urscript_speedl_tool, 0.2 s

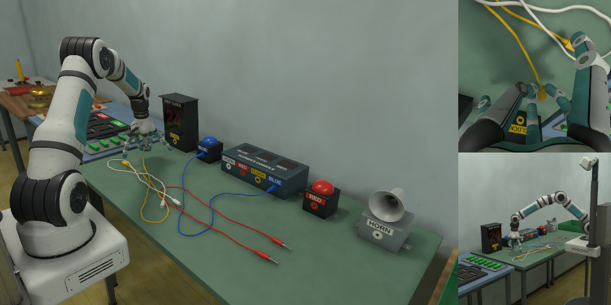R -344 521 1185, 1 100 8, -33 -7 94, 11, tips 0 3 143, 89 -28 145, 17 21 146, -11 3 147, -97 -32 142. Base. Camera 582, 1 41 91, 100 -2 0

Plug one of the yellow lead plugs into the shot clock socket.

speedl(in_tool([-0.030, 0.060, 0.010, -0.14, -0.10, 0.83]), a=5)
rq_move(255)
set_thumb([0.000, 0.021, -0.017])
set_index([0.000, 0.000, 0.000])
set_middle([-0.015, -0.015, -0.010])
set_ring([0.012, -0.017, -0.015])
set_little([0.000, 0.000, 0.000])
set_base([0.000, 0.000, 0.00])
